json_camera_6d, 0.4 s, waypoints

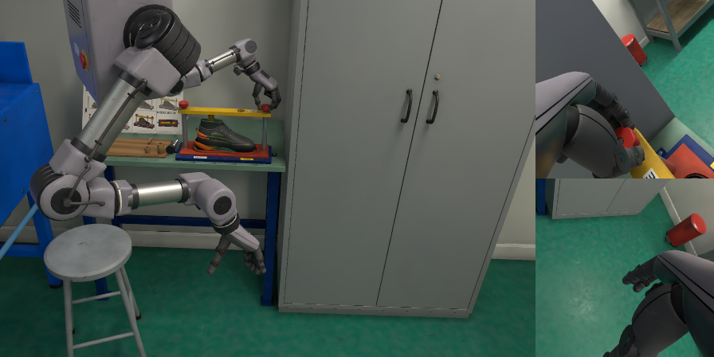R -89 220 1203, -24 92 30, 79 1 62, 96, tips 15 -12 123, 26 105 124, 5 106 125, -16 106 122, -40 102 103. L -8 -269 1823, -5 86 50, -97 -15 17, 23, tips 19 -27 123, 22 -63 124, 5 -69 125, -12 -42 56, -28 -40 51. Base. Camera 1691, 4 -86 -51
{"right": {"position": [-0.089, 0.220, 1.203], "rotation": [-0.566, -0.384, 0.730, 0.788, 0.008, 0.616], "gripper": 0.096, "thumb": [0.015, -0.012, 0.123], "index": [0.026, 0.105, 0.124], "middle": [0.005, 0.106, 0.125], "ring": [-0.016, 0.106, 0.122], "little": [-0.040, 0.102, 0.103]}, "left": {"position": [-0.008, -0.269, 1.823], "rotation": [-0.228, 0.483, -0.845, -0.973, -0.154, 0.174], "gripper": 0.023, "thumb": [0.019, -0.027, 0.123], "index": [0.022, -0.063, 0.124], "middle": [0.005, -0.069, 0.125], "ring": [-0.012, -0.042, 0.056], "little": [-0.028, -0.040, 0.051]}, "base": [0.000, 0.000, 0.000]}

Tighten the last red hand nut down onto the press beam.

{"right": {"position": [-0.088, 0.220, 1.204], "rotation": [-0.566, -0.384, 0.729, 0.788, 0.007, 0.615], "gripper": 0.096, "thumb": [0.015, -0.012, 0.123], "index": [0.026, 0.105, 0.124], "middle": [0.005, 0.106, 0.125], "ring": [-0.016, 0.106, 0.122], "little": [-0.040, 0.102, 0.103]}, "left": {"position": [-0.007, -0.273, 1.826], "rotation": [-0.237, 0.489, -0.839, -0.971, -0.153, 0.185], "gripper": 0.011, "thumb": [0.019, -0.028, 0.124], "index": [0.022, -0.063, 0.125], "middle": [0.005, -0.069, 0.125], "ring": [-0.012, -0.042, 0.056], "little": [-0.027, -0.040, 0.051]}, "base": [0.000, 0.000, 0.000]}
